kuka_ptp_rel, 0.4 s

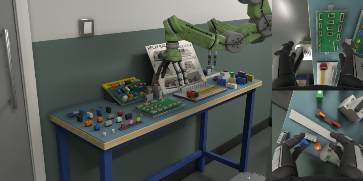R joints 1 -2 52 55 128 135 7, 525 -205 105, -3 -2 -100, -52 85 0, 67, tips 18 -42 147, 18 41 146, -18 42 147, -18 -42 146. L joints 58 -26 77 62 121 147 -120, 279 518 163, 0 0 -100, 100 -4 0, 126, tips 18 74 147, 18 -74 147, -18 -74 147, -18 74 147. Torso joints 825. Base. Camera -643 1618 545, 70 -66 -29, -69 -73 -1

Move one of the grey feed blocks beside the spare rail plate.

R: PTP_REL {A1 1.59, A2 12.04, A3 -10.31, A4 -3.39, A5 3.56, A6 -4.39, A7 21.09}
R: GRIP(67.2)
L: PTP_REL {A1 0.12, A2 -0.09, A3 0.06, A4 0.05, A5 0.04, A6 0.01, A7 -0.11}
